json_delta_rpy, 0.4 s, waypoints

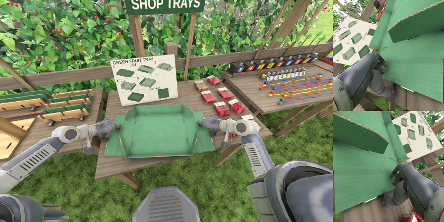R 440 -272 5, 24 -4 -97, 68 72 13, 30, tips 14 15 108, 16 77 108, 6 44 74, -10 40 66, -21 39 59. L 470 267 3, 23 2 -97, -59 80 -13, 31, tips 13 -15 108, 16 -77 108, 6 -44 75, -10 -40 66, -22 -39 60. Base. Head -6 49. Camera 110 -7 580, 66 -7 -75, -10 -100 0

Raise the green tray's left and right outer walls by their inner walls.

{"right": {"position": {"x": -0.8, "y": 11.2, "z": 25.3}, "rotation": {"roll": 0.7, "pitch": -0.1, "yaw": 0.0}, "grip": 0.14, "thumb": {"thumb_x": 7.9, "thumb_y": 5.2, "thumb_z": -4.0}, "index": {"index_x": -0.8, "index_y": 0.2, "index_z": -0.5}, "middle": {"middle_x": 0.0, "middle_y": 0.0, "middle_z": 0.1}, "ring": {"ring_x": 0.2, "ring_y": 0.1, "ring_z": 0.5}, "little": {"little_x": 0.4, "little_y": 0.0, "little_z": -0.3}}, "left": {"position": {"x": -1.6, "y": -10.8, "z": 26.1}, "rotation": {"roll": -0.8, "pitch": 0.0, "yaw": 0.2}, "grip": 0.15, "thumb": {"thumb_x": 8.1, "thumb_y": -4.9, "thumb_z": -3.8}, "index": {"index_x": 0.0, "index_y": -0.1, "index_z": 0.0}, "middle": {"middle_x": 0.0, "middle_y": 0.0, "middle_z": 0.1}, "ring": {"ring_x": -0.1, "ring_y": -0.9, "ring_z": 0.5}, "little": {"little_x": 0.9, "little_y": 0.0, "little_z": -0.8}}, "base": {"forward": 0.1, "left": 0.0, "turn_left": 0.0}, "head": {"pan": -0.1, "tilt": 0.0}}
